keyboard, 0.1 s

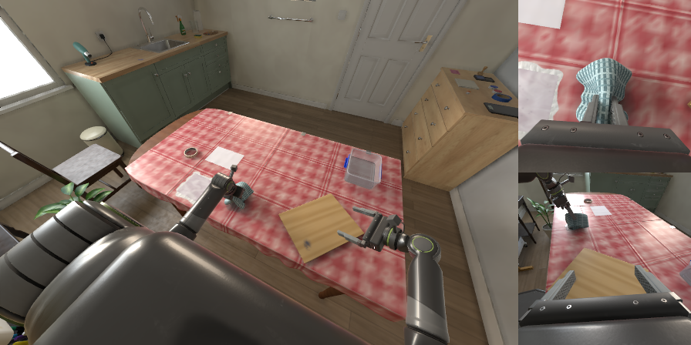R 338 613 284, -59 50 63, 66 -15 73, 110. L -110 720 478, 16 92 37, 92 0 -39, 21. Camera 790, 0 76 65, 100 0 0

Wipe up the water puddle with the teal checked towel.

L> a4 f13 s1 x9
